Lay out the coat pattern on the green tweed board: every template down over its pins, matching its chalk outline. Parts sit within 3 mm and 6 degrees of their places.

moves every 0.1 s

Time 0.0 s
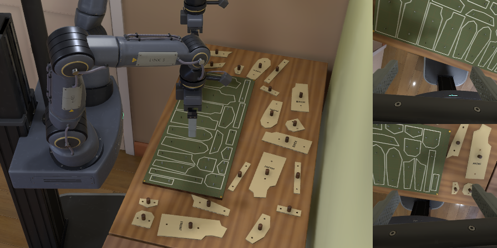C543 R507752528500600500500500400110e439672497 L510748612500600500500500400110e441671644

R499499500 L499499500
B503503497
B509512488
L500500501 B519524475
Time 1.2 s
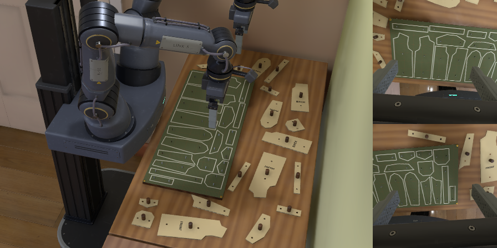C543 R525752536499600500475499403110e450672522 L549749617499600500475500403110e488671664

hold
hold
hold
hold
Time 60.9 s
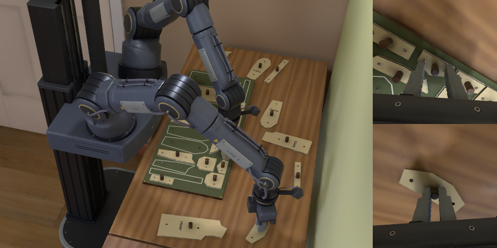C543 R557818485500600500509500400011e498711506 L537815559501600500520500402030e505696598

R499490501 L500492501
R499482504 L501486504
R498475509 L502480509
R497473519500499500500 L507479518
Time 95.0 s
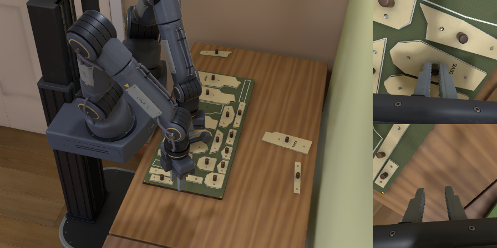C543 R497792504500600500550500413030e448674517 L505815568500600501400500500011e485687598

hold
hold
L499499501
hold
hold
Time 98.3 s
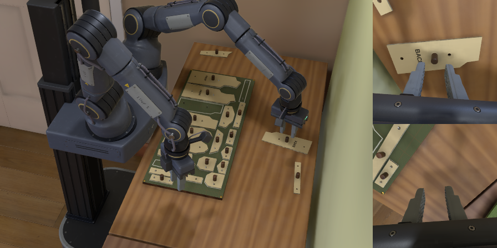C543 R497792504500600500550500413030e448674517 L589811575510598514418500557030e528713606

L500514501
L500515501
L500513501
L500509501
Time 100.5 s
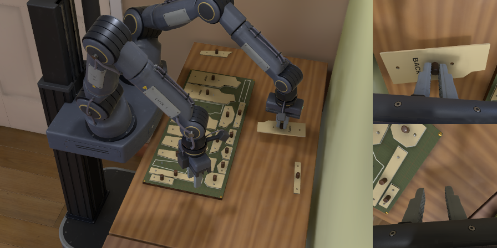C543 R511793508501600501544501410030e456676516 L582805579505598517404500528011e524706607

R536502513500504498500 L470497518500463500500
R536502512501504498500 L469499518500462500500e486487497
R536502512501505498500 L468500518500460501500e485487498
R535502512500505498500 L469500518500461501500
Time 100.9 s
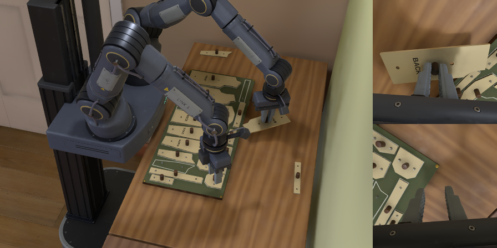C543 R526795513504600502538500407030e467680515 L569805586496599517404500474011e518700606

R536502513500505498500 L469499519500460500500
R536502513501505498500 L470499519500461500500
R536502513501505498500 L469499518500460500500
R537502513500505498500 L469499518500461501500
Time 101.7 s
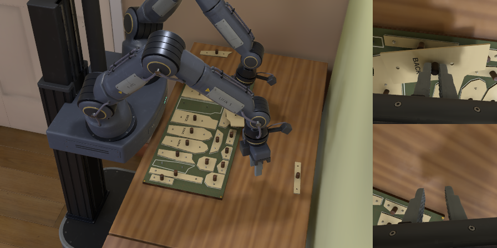C543 R557797523508600502524500403030e489690520 L544805601483599503484500401011e506687610

R536502513501504498500 L469499518500461501500
R537502512501504498500 L469499518500461501500
R536502512500505498500 L469500518500461500500e484488507
R536503513500505498500 L470500518500461500500e483489507
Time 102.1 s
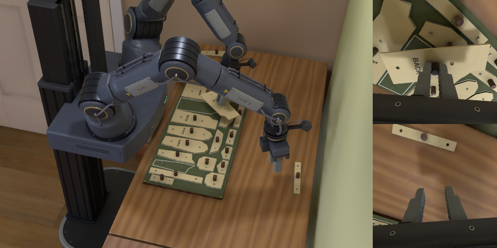C543 R573798528510599502518500402030e499697525 L532805608484598493540500408011e500681614

R535505512500505498500 L469500518500461500500e485489509
R535508512500505498500 L470501518500462501500e488490511
R532512511500504498500 L473503516500465501500
R528518509500503498500 L476506514500469500500
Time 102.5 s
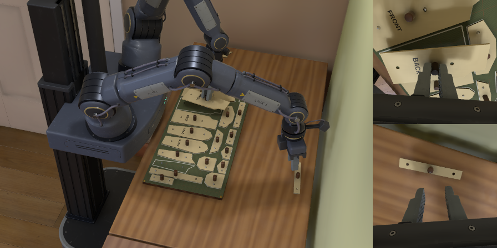C543 R587803533512599501511500401030e509707530 L520806615489598485581500441011e494677619

R521519506500503498500 L482506510501478500500
R512518504 L488506507501487500500
R506513502500501499500 L494504504500493500500
R502508501 L497503502
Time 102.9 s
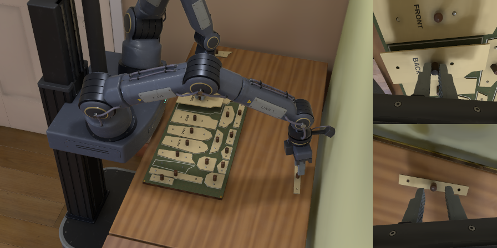C543 R592810534514599501509500400030e514715532 L516808617492598484590500457011e495676622

R500503500 L499501500
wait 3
R499499501
hold
R499499502
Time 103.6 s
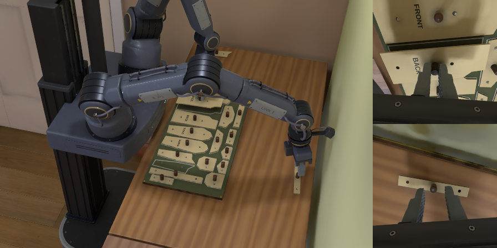C543 R592810534514599501509500400030e514715532 L516808617492598484590500457011e496677622

L499500499
hold
hold
hold
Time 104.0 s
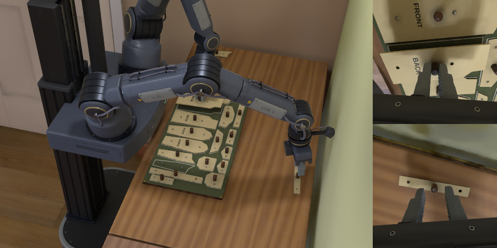C543 R592810534514599501509500400030e514715532 L516809617492598484590500457011e496677622

R499502501 L499502500
R499505501 L499505500
R499510501 L499508501499500500500
R499512500 L499509501
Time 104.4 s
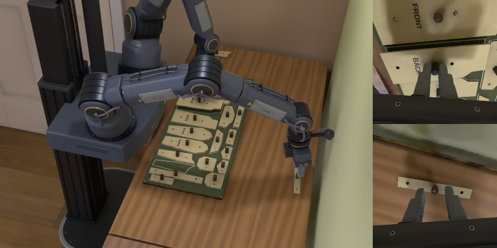C543 R592813535514599501509500400030e515717532 L516811617492598483590500457011e499678622

R499512500 L499509501
R499509500 L499509500
R499507500 L499506500
R499504500 L499504500
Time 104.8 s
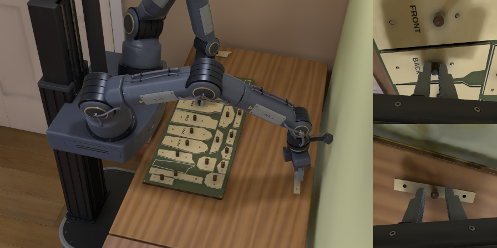C543 R592817535514599501509500400030e516719532 L516814617492598483590500457011e504680623

R499502500
hold
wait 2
R499499501500500500470 L499499500500500500519
hold
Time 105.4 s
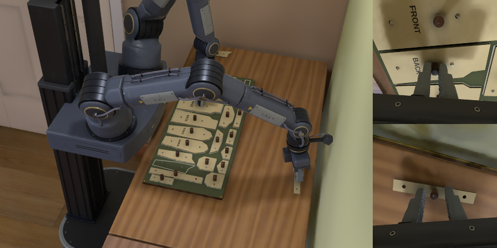C543 R592818535514599501509500400030e516719532 L516815617492598483590500457011e505680623

hold
hold
hold
hold
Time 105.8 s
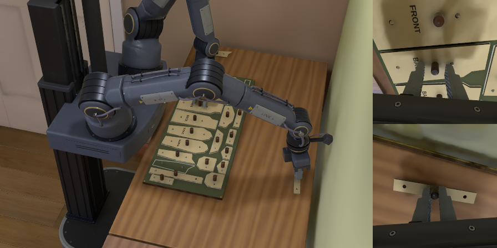C543 R592818535514599501509500400011e516719532 L516815617492598483590500457030e505680623

hold
hold
R499496500 L499498500
R499490500 L499493501
R498482503 L500487503
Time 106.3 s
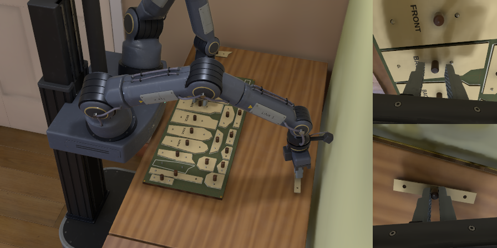C543 R592815535514599501509500400011e516718532 L516813617492598483590500457030e503679623

R496475508 L501481506500502500500
R493473519 L502480514501504500500
R489476532500501500500 L505482526502507499500
R485484546 L507488537502510499500
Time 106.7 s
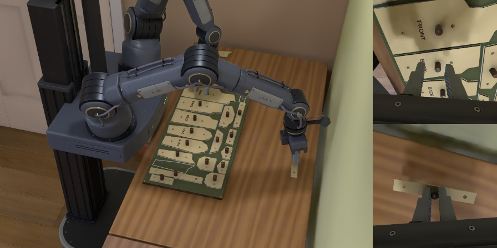C543 R589806544514599501508500400011e512710536 L518805625492599485587500450030e495675626

R483492557500501500500 L510494546502513498500
R480498565500501500500 L511499552503515498500e515500522
R478500567500502500500 L511500554503516498500e517502522
R477499567 L511500554503516498500e516502524
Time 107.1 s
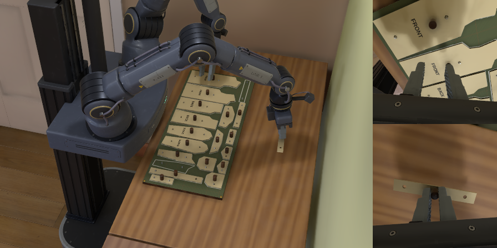C543 R581805570514599500506500400011e510703549 L522805646491599490574500433030e499674636

R478499567501501501500 L511500554503516497500e514502527
R479499565501501500500 L511500553503516497500
R478500567500502500500 L512500554503516497500
R477500567500502500500 L511500553503516497500
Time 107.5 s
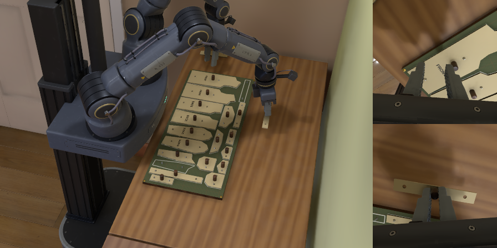C543 R572805598514599500504499400011e507701566 L527805668494600495557500418030e505675648

R478500567 L511500553503516497500
R478500566501501500500 L511500552502516496500
R478501565 L511502552502515496500
R480503558500502500500 L510505547502514497500
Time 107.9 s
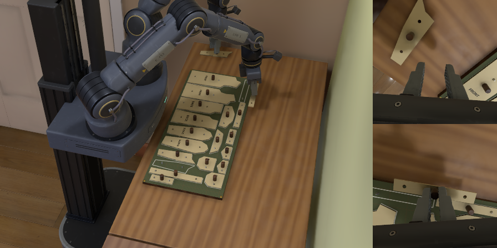C543 R563805625514599500502500400011e503703583 L532806690498600498538499407030e507677662

R483505551 L509508541502512498500
R487506538 L506509530501509498500
R491506524 L503508518501506498500
R495504510 L501506508
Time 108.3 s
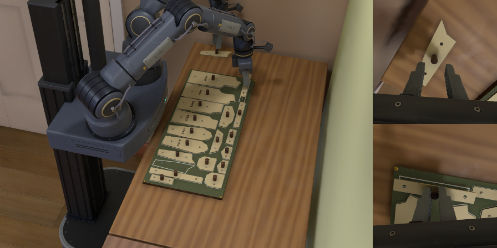C543 R559808639514599499501499400011e501708594 L535810701500600500526500403030e511682671

R498502503 L500503502
hold
L499500499
hold
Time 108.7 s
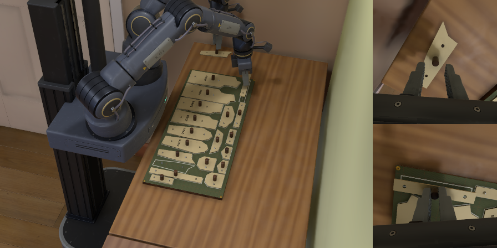C543 R559809640514599500501500400011e501709595 L535810701500600500526500404030e512683671

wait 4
R499499498 L499498499
hold
R499499498
hold
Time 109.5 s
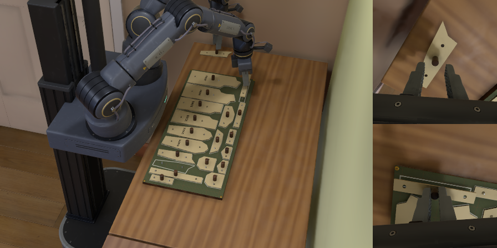C543 R559809639514599500501500400011e501709595 L535810701500600500526500404030e512682671

hold
R499502499 L499502499
R499505499 L499506499
R498509499 L499510499
R498510499 L499511499
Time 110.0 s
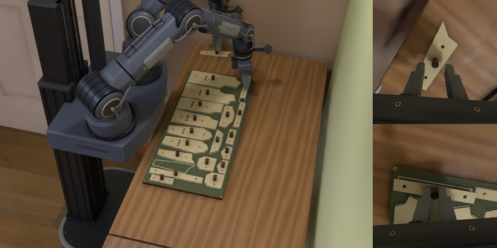C543 R559811639514599500501500400011e501710595 L535813701500600500526500404030e514684672

R499510499 L499511499
R500508500 L499509500e509508503
R499506500 L499507500e508507502
R499504499 L499504499e505505502
